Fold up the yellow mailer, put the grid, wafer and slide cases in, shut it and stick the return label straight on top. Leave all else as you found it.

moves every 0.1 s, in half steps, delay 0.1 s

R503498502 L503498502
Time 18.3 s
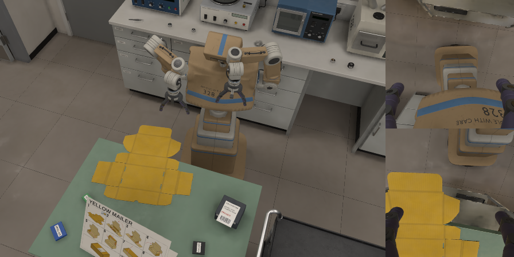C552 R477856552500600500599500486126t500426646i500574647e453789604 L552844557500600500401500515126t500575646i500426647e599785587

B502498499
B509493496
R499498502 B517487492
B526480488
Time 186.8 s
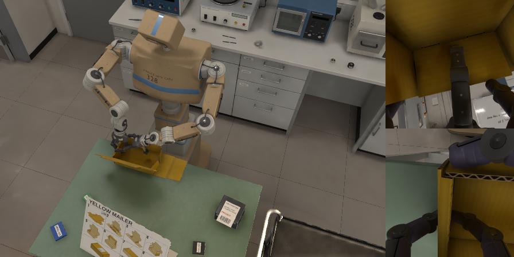C552 R401904519490598485596506471003t500487644i500506644e377809563 L405892523415548521466481408101t500559646i500442646e518843519

hold
L502514504
L503516502t500494501i500502501
L503518502
Lt500493501
hold
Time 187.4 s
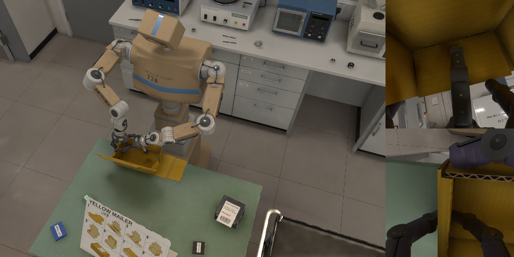C552 R401904519490598485596506471003t500487644i500506644e377809563 L405892523414547521466480408101t500559646i500441647e518843520

Li500503500
Lt500494500
hold
Rt500514494i500482491
Rt500505498i500493497 Lt500493501
Rt500499500i500501500
R499504504t500499500
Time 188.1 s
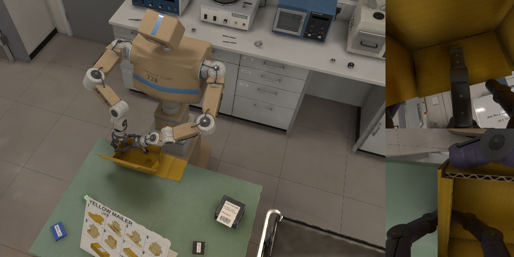C552 R401904519490598485596506471004t500486644i500507644e377809563 L405892523414547522466480408100t500559646i500442646e518843520

R498500503
R499496502 L505518503
hold
Li500504501
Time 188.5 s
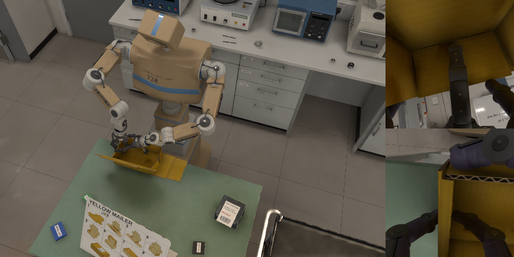C552 R401904519490598486596506471007t500485645i500509645e376809563 L405892523414547521466480408101t500559646i500441646e518843520

Ri500498499
L505516503
Ri500497499 L503510502
L502502504
L502494504
Ri500497499 L503488507
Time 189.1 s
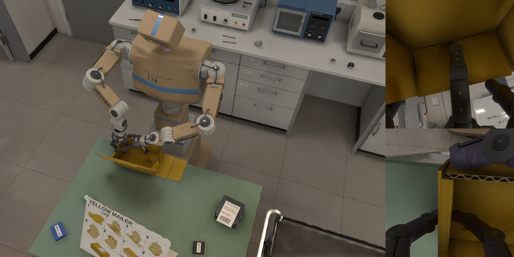C552 R401904519490598486596506471007t500485645i500509645e376809563 L405891523415548522466481408099t500558646i500442647e518842519

L503484509t500494501
Rt500501499i500497499 L504484512t500497501
Ri500497499 Lt500503500i500499500
Lt500506499i500497499
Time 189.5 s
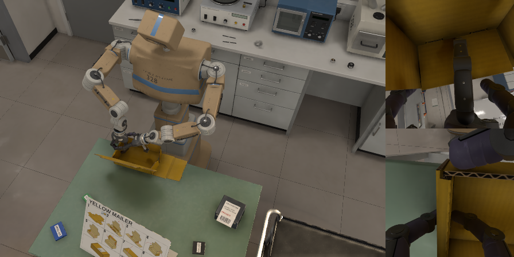C552 R401904519490598485596506471007t500484644i500508644e376809563 L405889525416549523466483408091t500553647i500445647e519841519

Ri500497499
hold
Rt500502500
Lt500501500
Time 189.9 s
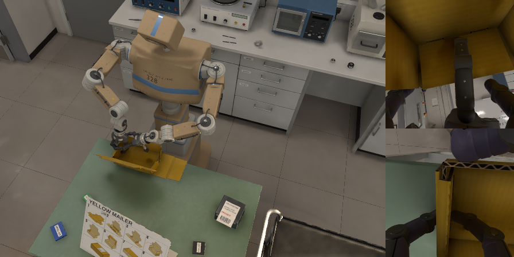C552 R401904519490598485596506471006t500484645i500508644e376809563 L405889525416549523465484408100t500558646i500442646e518841519

Rt500503500
Rt500503499 L502498501
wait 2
Rt500493500i500510500
Rt500490500i500514501
